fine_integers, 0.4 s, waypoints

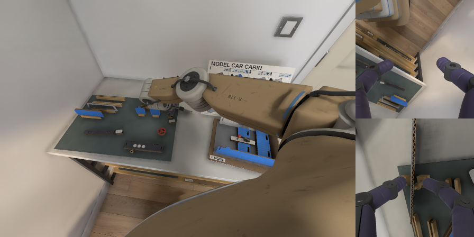R 553 -307 67, 36 -54 -76, -43 63 -65, 21, tips 0 -19 146, 0 18 146. L 180 299 503, 0 1 -100, 4 100 1, 60, tips 0 39 146, 0 -38 146. Base. Head -31 52. Camera 81 -38 649, 53 -33 -78, -52 -85 0
55306,-30747,6713,-8166,26537,-9750,2135,0,-1947,14569,0,1848,14616,17956,29871,50286,671,31386,95,5972,0,3855,14583,0,-3776,14639,0,0,0,-5492,8996

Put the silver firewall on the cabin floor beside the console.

55201,-30917,6713,-8244,26546,-9688,2130,0,-1965,14561,0,1838,14610,17964,29828,50306,852,31414,-5,5962,0,3875,14585,0,-3809,14642,-7,-3,-1,-5486,8995
